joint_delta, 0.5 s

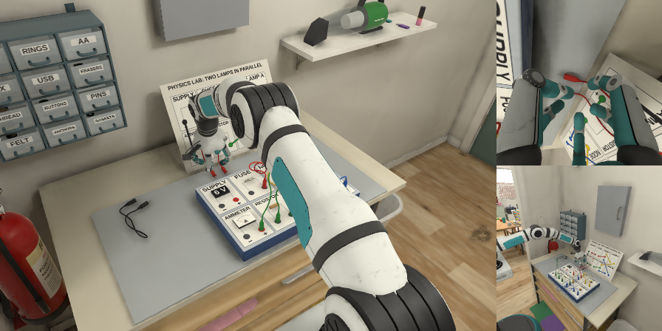R joints 8 69 53 -10 43 31, 827 -139 70, 25 -16 -96, 80 -52 30, 36, tips 0 -26 133, 33 -11 146, 15 21 133, -15 21 132, -33 -11 147. Torso joints 729. Base. Camera -35 255 811, 66 -41 -63, -52 -85 1

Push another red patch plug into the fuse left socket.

R509569389559596426501t500501500i500500500m500500500r500501500l500500500 B500500500
